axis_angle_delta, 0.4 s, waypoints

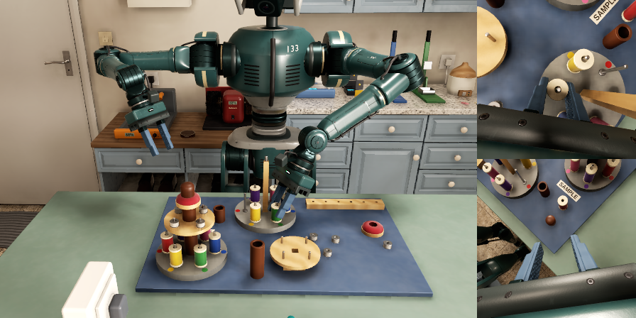R 382 -313 190, 27 39 -88, 82 -57 0, 45. L 494 2 61, 25 -43 -87, -87 -50 0, 27. Base. Camera 1435 -66 643, -91 -3 -42, -3 100 -1

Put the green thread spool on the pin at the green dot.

right position: 0.5 0.3 -0.5; rotation: -0.68 0.29 0.67 0.4; gripper: 4.2
left position: 0.0 0.0 0.0; rotation: -0.33 0.92 -0.21 0.3; gripper: 3.8
base: 0.0 0.0 0.0
